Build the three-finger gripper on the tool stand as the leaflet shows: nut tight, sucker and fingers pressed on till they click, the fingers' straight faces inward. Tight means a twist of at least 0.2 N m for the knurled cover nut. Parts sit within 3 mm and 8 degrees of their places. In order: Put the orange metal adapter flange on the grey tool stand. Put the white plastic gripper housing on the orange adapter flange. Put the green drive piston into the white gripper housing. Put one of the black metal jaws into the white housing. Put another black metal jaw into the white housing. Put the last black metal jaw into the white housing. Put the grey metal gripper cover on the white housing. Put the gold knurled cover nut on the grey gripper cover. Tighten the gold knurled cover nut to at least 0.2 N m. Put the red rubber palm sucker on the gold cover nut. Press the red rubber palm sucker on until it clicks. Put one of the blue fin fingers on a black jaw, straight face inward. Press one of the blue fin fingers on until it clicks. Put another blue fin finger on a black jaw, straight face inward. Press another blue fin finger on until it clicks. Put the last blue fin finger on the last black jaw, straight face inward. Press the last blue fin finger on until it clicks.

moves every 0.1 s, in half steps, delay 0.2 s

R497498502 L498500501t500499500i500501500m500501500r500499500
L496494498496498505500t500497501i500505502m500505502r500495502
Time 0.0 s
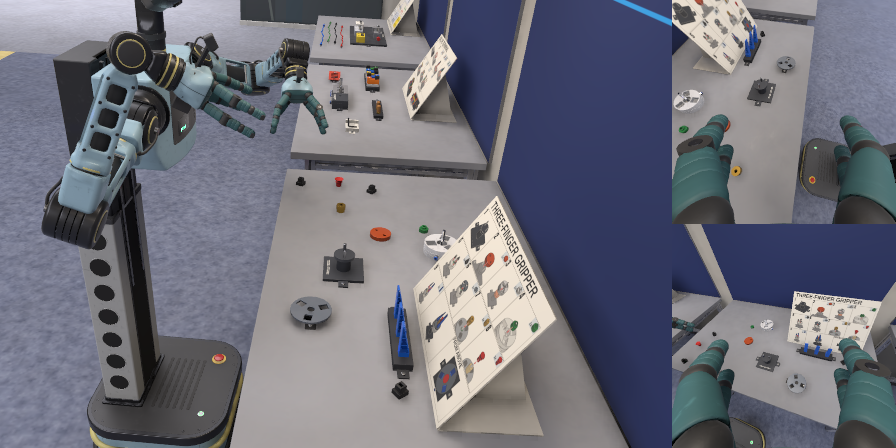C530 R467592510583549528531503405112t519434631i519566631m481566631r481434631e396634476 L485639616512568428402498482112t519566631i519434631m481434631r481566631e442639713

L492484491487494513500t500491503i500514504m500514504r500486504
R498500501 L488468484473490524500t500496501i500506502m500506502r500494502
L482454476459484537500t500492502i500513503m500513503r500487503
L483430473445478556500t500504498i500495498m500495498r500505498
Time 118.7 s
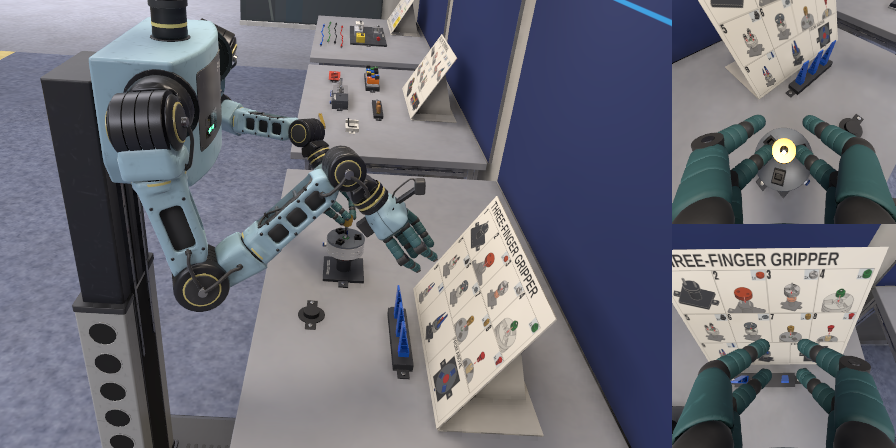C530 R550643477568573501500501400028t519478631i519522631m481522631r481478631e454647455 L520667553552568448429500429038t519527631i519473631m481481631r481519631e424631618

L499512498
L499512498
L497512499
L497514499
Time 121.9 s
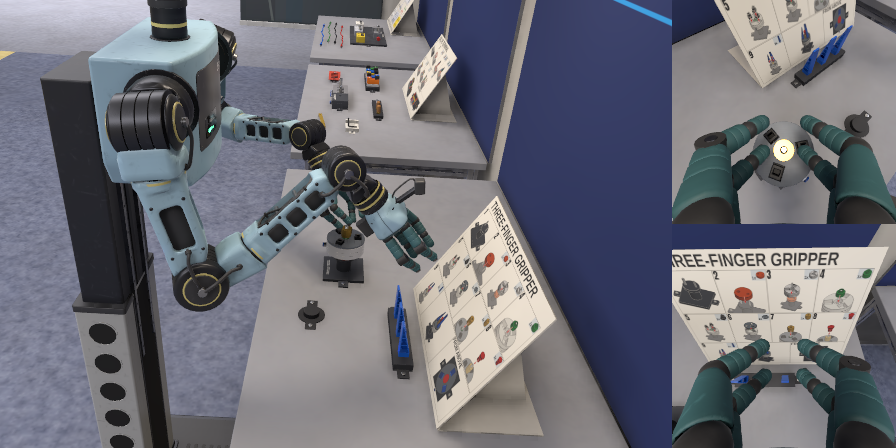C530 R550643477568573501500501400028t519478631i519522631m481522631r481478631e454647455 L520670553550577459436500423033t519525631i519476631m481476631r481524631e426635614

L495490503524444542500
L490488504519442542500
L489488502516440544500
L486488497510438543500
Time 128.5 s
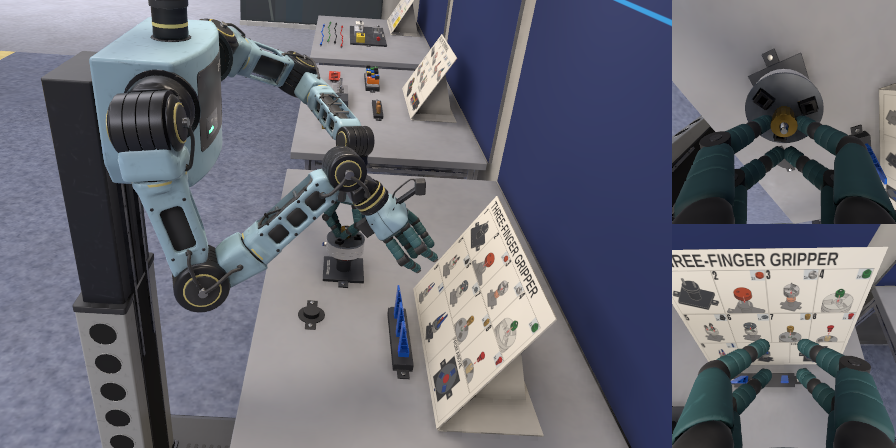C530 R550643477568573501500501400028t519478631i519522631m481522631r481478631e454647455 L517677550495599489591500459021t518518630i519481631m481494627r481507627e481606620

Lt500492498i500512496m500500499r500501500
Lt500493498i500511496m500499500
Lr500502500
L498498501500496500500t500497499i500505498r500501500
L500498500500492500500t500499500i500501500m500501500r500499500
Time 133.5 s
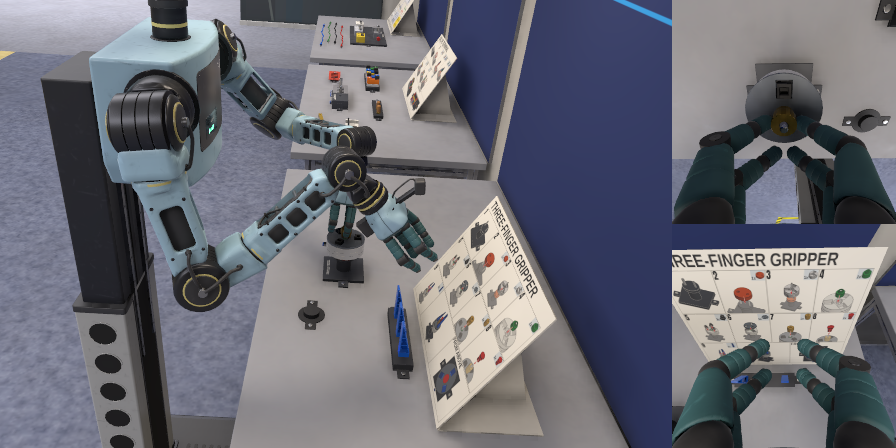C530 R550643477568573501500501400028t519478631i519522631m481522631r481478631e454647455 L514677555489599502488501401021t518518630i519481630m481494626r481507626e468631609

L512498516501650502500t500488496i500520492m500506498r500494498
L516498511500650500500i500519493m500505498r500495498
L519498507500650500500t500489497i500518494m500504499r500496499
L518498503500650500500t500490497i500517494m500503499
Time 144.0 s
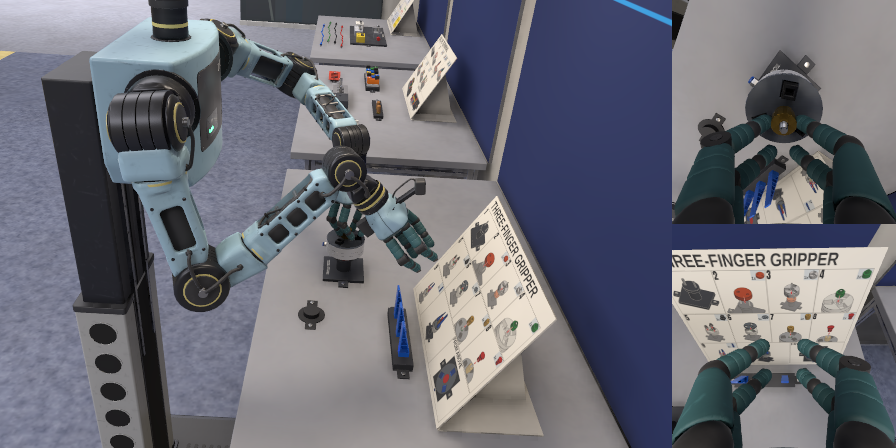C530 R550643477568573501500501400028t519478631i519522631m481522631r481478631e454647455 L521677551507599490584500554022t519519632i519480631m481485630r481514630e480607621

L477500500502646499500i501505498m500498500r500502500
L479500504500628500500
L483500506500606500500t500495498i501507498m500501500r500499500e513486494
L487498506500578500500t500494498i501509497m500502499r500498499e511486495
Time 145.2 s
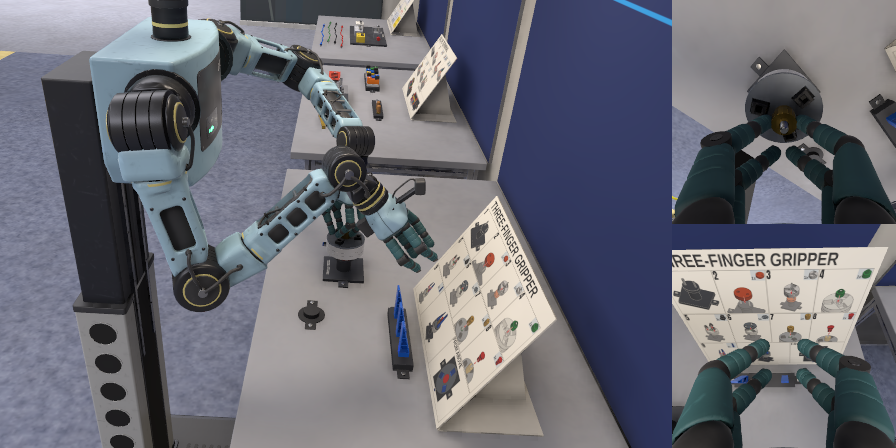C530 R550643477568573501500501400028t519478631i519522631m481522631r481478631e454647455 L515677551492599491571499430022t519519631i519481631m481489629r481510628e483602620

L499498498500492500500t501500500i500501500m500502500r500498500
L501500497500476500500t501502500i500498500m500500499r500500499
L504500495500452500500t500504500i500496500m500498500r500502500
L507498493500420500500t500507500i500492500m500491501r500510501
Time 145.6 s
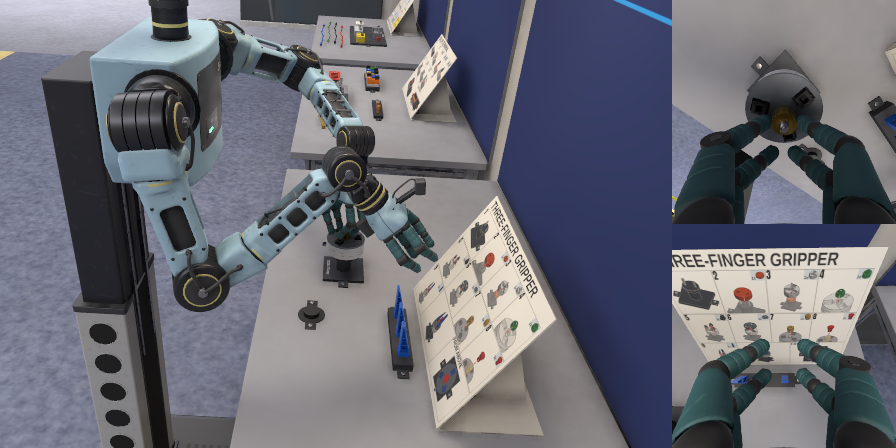C530 R550643477568573501500501400028t519478631i519522631m481522631r481478631e454647455 L516677551492599491573499432023t519520632i519480631m481487629r481511629e483602620

L512496493500388500500t500506499i500494500m500490502r500511502
L516494495500366500500t500503500i500497500m500490502r500510502
L518494498500354500500t500500499r500507501
L518496503500350500500
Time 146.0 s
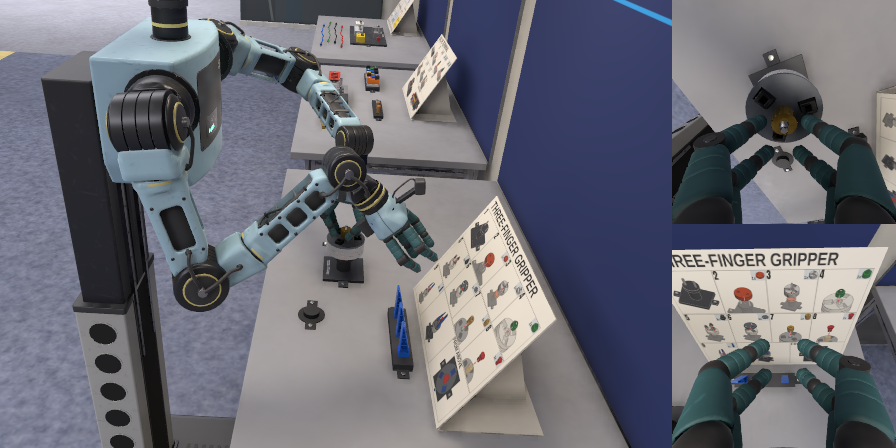C530 R550643477568573501500501400028t519478631i519522631m481522631r481478631e454647455 L517677550497599488597500474036t519526631i519474632m481480630r481519630e482603620

L519496507500350500500e493514500
L516498511499350498500m500498500r500502500e494514499
L513498513499350498500e495516496
L508500516499350498500m500499500e494520494
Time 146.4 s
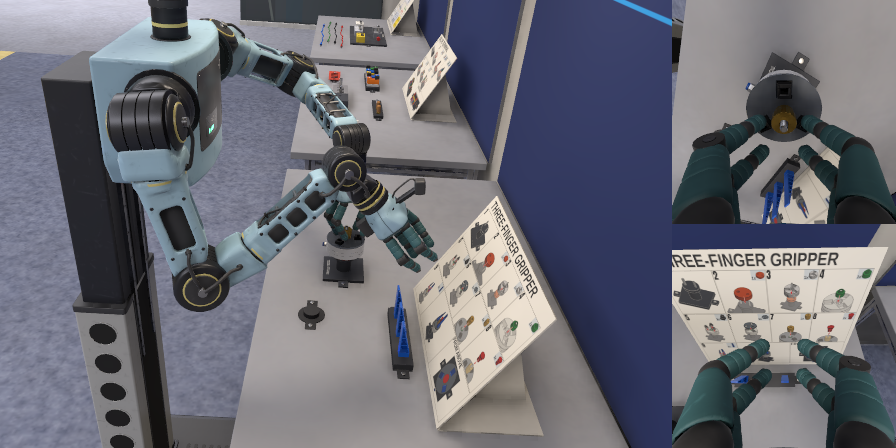C530 R550643477568573501500501400028t519478631i519522631m481522631r481478631e454647455 L521676551507599490582500557036t519525631i519474632m481476631r481524631e480606621

L504498518499350498500e495522492
L501500521500350500500e495524489
L496498519500350500500e496524486
L492500517500350500500e496526486
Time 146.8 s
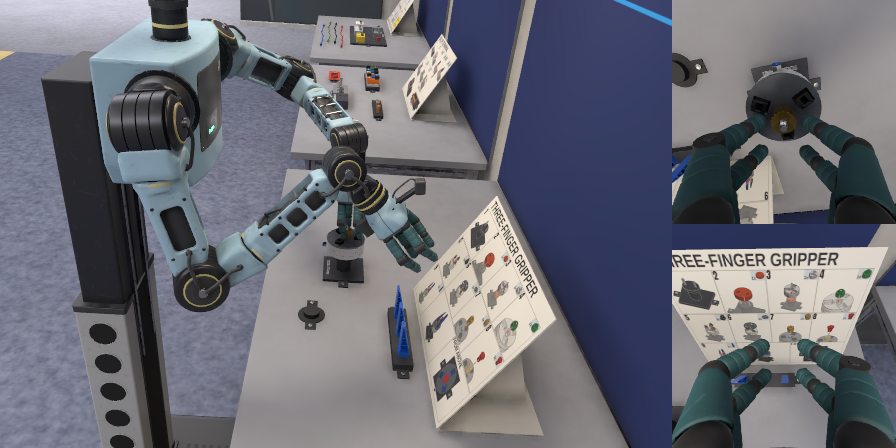C530 R550643477568573501500501400028t519478631i519522631m481522631r481478631e454647455 L523676554513599499508500600036t519525631i519474632m481474631r481526631e479609620

L487498517499350498500
L482500513499350498500
L480498510500350500500
L478500507500350500500
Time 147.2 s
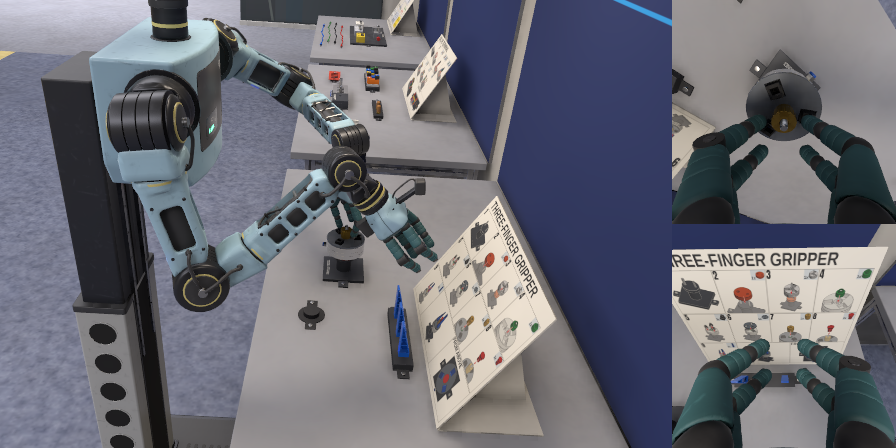C530 R550643477568573501500501400028t519478631i519522631m481522631r481478631e454647455 L522676557509599508429500570036t519525631i519474632m481474631r481526631e478613618

L478498502500350500500
L477500498500350500500e488528484
L477498493500350500500e486528485
L478498488500350500500e483530485
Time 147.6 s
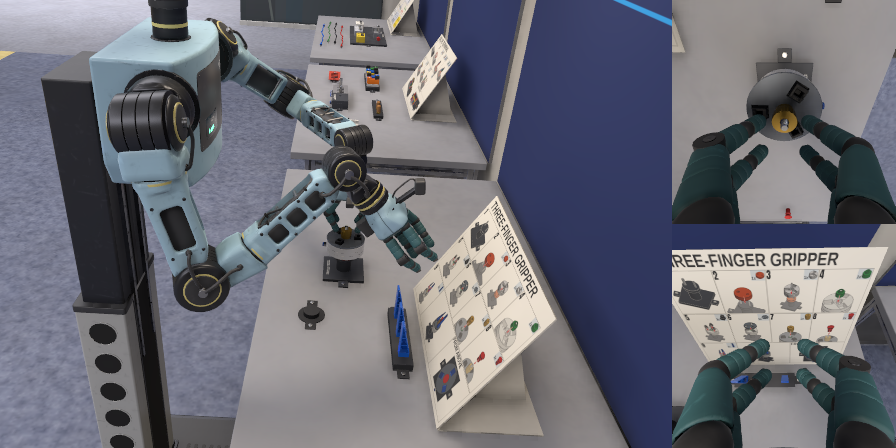C530 R550643477568573501500501400028t519478631i519522631m481522631r481478631e454647455 L518676559499599512401500489036t519525631i519474632m481474631r481526631e476619616

L482498486500350500500e479534482
L486500481500350500500e478534480
L490502480500350500500
L495502480500362500500
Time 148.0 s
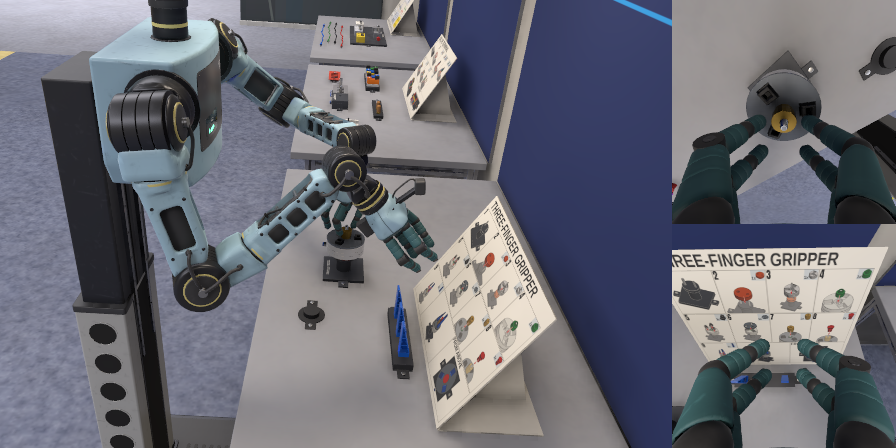C530 R550643477568573501500501400028t519478631i519522631m481522631r481478631e454647455 L515676557490599506445500417036t519525631i519474632m481474631r481526631e473624613

L497504483500384500500
L499502487500412500500
L499502491500438500500
L500500493500460500500
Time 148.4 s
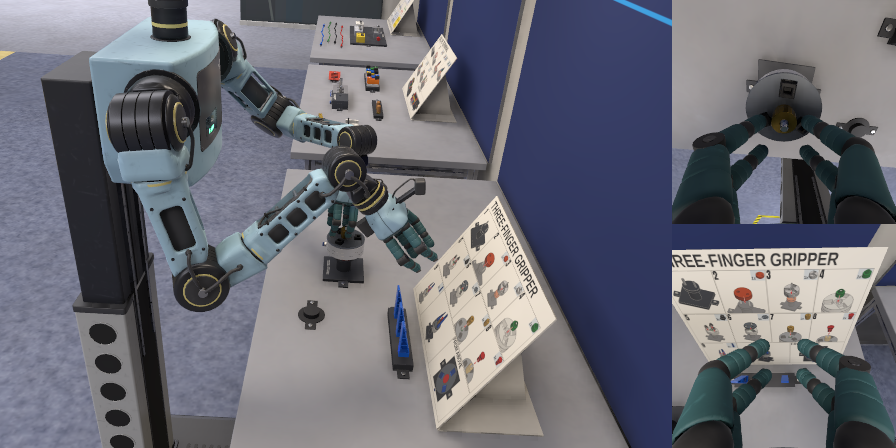C530 R550643477568573501500501400028t519478631i519522631m481522631r481478631e454647455 L514677553488599497519499402036t519525631i519474632m481474631r481526631e468630610

hold
L499500498
hold
hold
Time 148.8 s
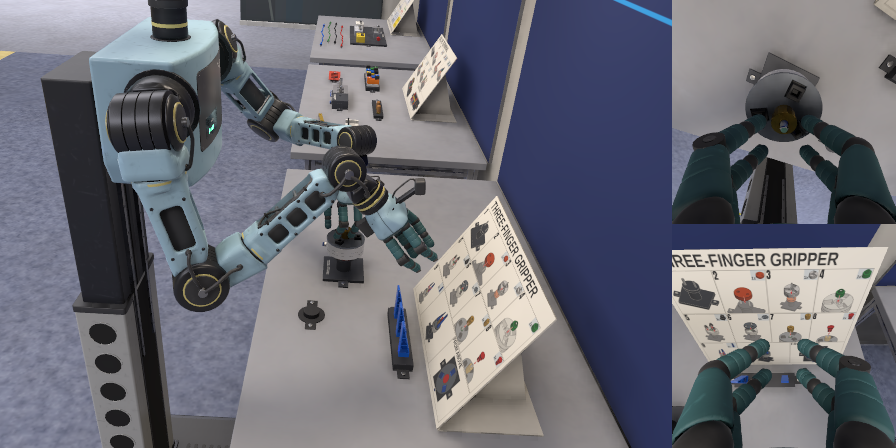C530 R550643477568573501500501400028t519478631i519522631m481522631r481478631e454647455 L515677552489599495541499409036t519525631i519474632m481474631r481526631e466632608

L497500499503500501500t500496500i500506499m500505500r500496500
hold
L497498499503504501500t500496500
L497498502500514500500t500496500i500505500m500505500r500496500
L496498505500538500500t500496500i500504500m500504500r500496500
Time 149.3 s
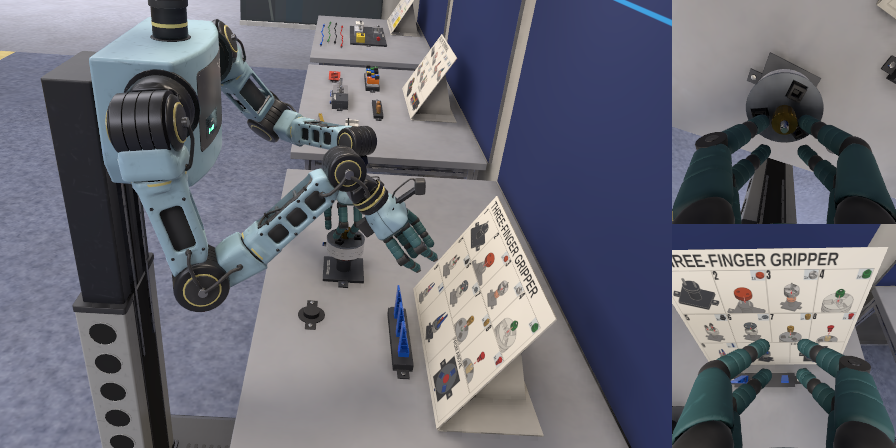C530 R550643477568573501500501400028t519478631i519522631m481522631r481478631e454647455 L514677552489599496541501409028t519522631i519478631m481478631r481523631e466632608

L496498509500564500500t500498500
L497498514500598500500i500501500m500501500r500500501
L499500517500624500500t500491497i500514495m500513495r500488496e529466520
L502500518500640500500t500483493i500526488m500524488r500477489e532462520
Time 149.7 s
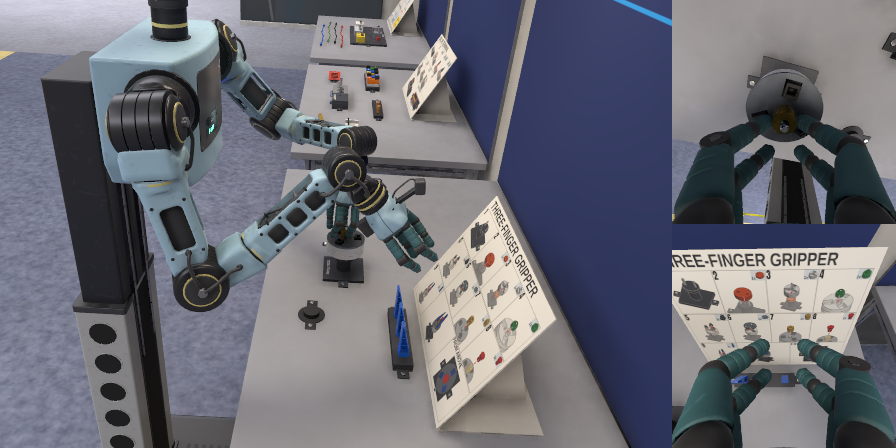C530 R550643477568573501500501400028t519478631i519522631m481522631r481478631e454647455 L514677553488599499518501402024t519520631i519480631m481482631r481519631e468631609

L507498519501648502500t500481492i500530486m500526487r500474487e532460520
L511498517499650503500t499482493i500527487m500517492r500483492
L514498515499650503500t499485494i500524489m500509496r500491496
L516498511499650503500t500486496i500522491m500507498r500493498
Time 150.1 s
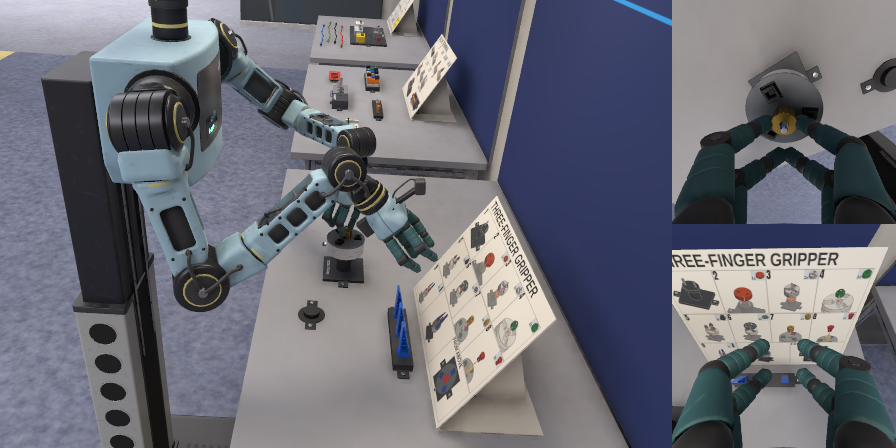C530 R550643477568573501500501400028t519478631i519522631m481522631r481478631e454647455 L515677557491599508441501419020t519518630i519482631m481496625r481507626e472625612

L518498506500650500500t500488496i500520492m500505498r500494498
L517498501500650500500t500489496i500518493m500503498r500496498
L520498497500650500500t500490497i500516494m500502499r500497499
L516498492501650502500t500491497i500515495m500501500r500499499e514466515
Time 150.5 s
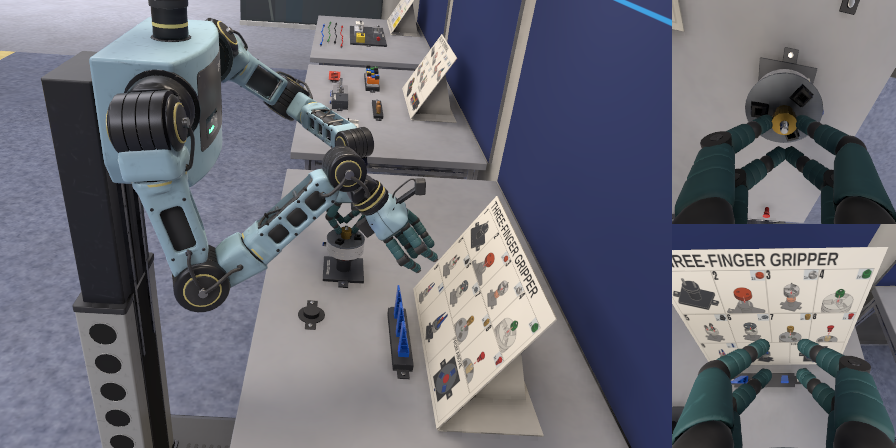C530 R550643477568573501500501400028t519478631i519522631m481522631r481478631e454647455 L518677559499599513400500494021t519519631i519482631m481495626r481507627e476620615

L516498488501650502500t500492498i500514495m500500501r500499500e514466515
L512498485501650502500i500513496m500499501r500500501
L508500483498650501500t500493498r500501500
L504500481498650501500i500512496m500499500r500501500
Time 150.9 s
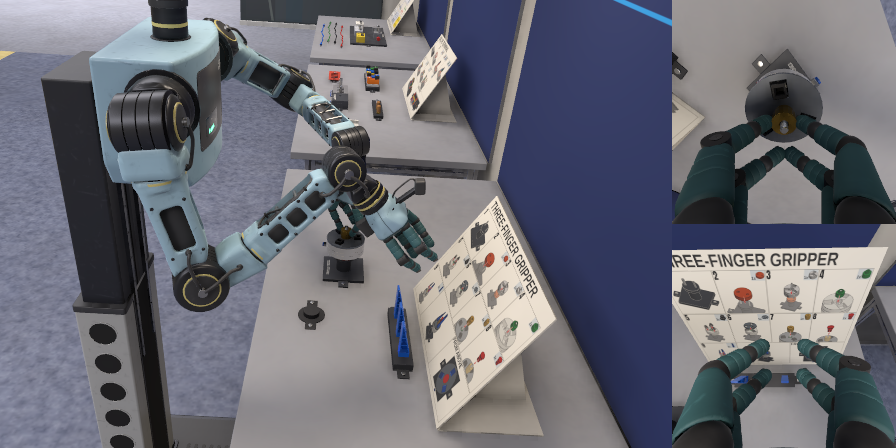C530 R550643477568573501500501400028t519478631i519522631m481522631r481478631e454647455 L522677557509599509432499573021t519519631i519481631m481494627r481508627e478614617

L501500478500650500500t500494498i500511496m500498500r500502500
L496498479500650500500t500495499i500510497m500497501r500503501
L490500480500650500500
L487500482500650500500r500501501
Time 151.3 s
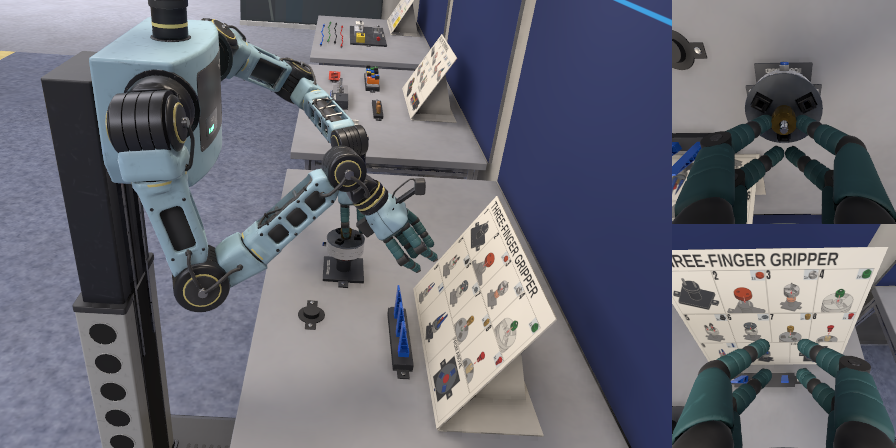C530 R550643477568573501500501400028t519478631i519522631m481522631r481478631e454647455 L523677554512599499513500599022t519519631i519481631m481492628r481509628e479610620

L483500485500650500500t500494498i500511497m500501500e513476501
L481500488500650500500m500501500
L479500492500650500500i500510497m500500499
L477500498500650500500t500495498m500499500r500501500
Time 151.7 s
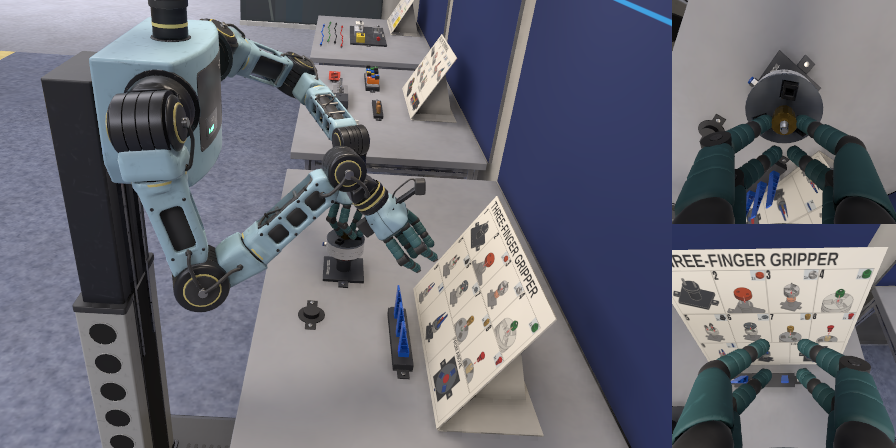C530 R550643477568573501500501400028t519478631i519522631m481522631r481478631e454647455 L521677550507599490585500553022t519519631i519481631m481491628r481511629e480607621

L477500500501648502500i500509497
L479498504501632502500i500510497
L483498506500612500500t500493498i500512496m500502499r500498499
L487498506498586501500t499491497i500515495m500504498r500495498
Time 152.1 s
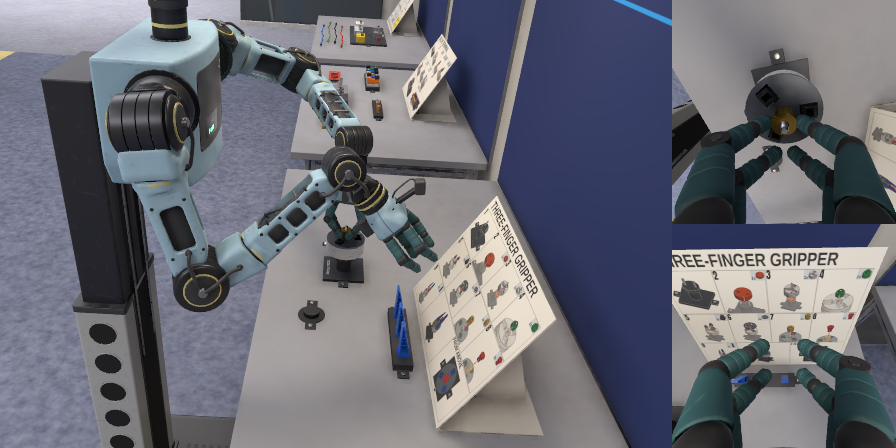C530 R550643477568573501500501400028t519478631i519522631m481522631r481478631e454647455 L517677550496599489595500470022t519519631i519481631m481491628r481512629e482604620

L492500505500560500500t499490497m500505498r500494497
L494500501500536500500r500495498
Lr500498499
L497498499
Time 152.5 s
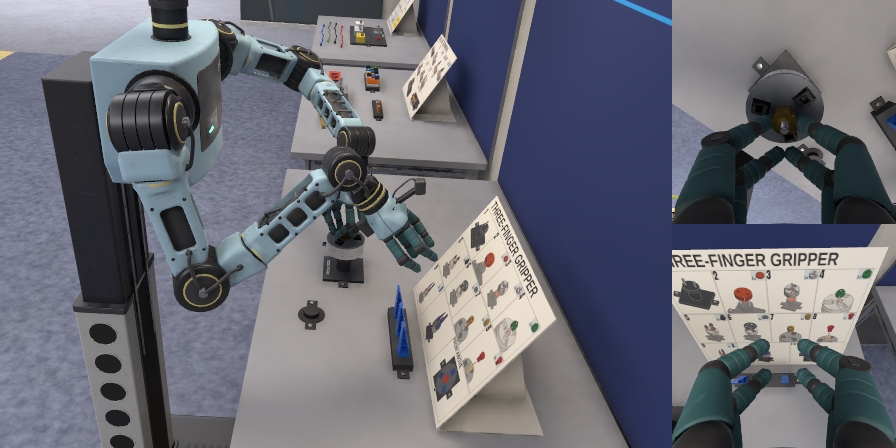C530 R550643477568573501500501400028t519478631i519522631m481522631r481478631e454647455 L515677551491599492570500429021t518519631i519482631m481494627r481508627e483602620

Lt500492498i500513495m500501500r500500501
hold
Lm500499501
L499500498500496500500t500496499i500506498m500499500
L499500498500492500500t500500499i500499500m500500499r500500499
L500500496500474500500t500502500i500498500m500498500r500502500
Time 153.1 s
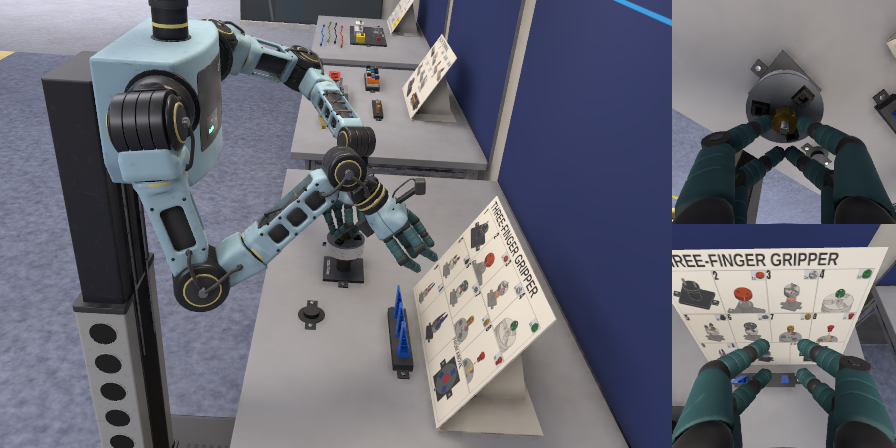C530 R550643477568573501500501400028t519478631i519522631m481522631r481478631e454647455 L515677551491599492567500426022t518519631i519482631m481494627r481509628e484602619

L503498493500450500500t500504500i500496500m500496500r500504500e498500501
L507498493500418500500t500507500i500494500m500488502r500511501
L512496493500388500500m500486503r500512502
L516494495499366498500t500502500m500487503r500512502
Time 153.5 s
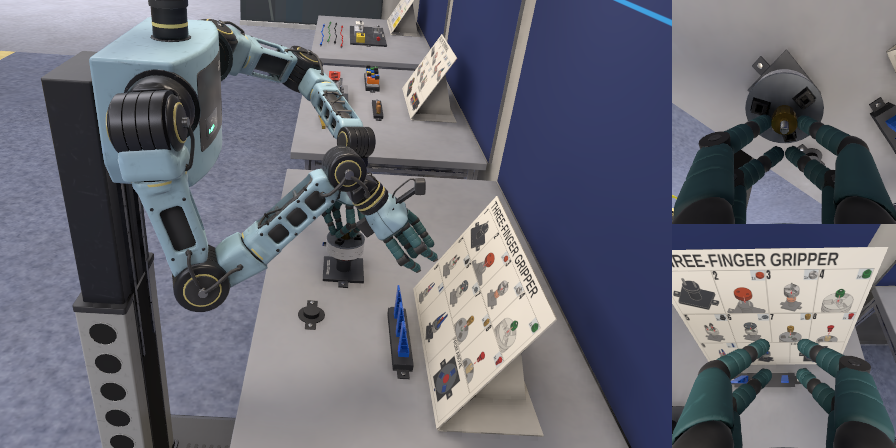C530 R550643477568573501500501400028t519478631i519522631m481522631r481478631e454647455 L516677551492599491576500435026t518521631i519479631m481492627r481510628e483603620

L518494496501356497500m500491502r500508502
L519496500502352499500r500505502
L518498506500350500500m500497501r500503501e494514499
L516498511499350498500m500498501e494512499
